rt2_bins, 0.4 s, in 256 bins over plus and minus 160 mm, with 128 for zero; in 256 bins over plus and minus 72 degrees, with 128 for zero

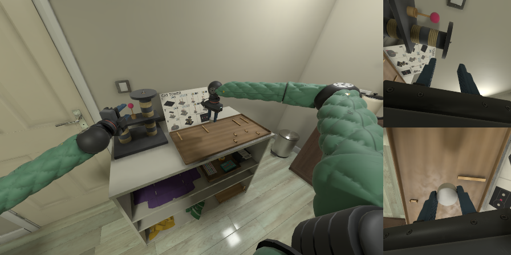R 788 -451 1016, 0 0 -100, 93 37 0, 38. L 754 50 1188, 90 -43 0, 0 0 100, 44. Base. Head -22 34. Camera 145 -36 1464, 76 -31 -57, -38 -93 0

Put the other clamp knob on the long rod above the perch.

0 152 179 182 128 128 158 188 128 128 128 128 128 128 153 128 128 128 128 128
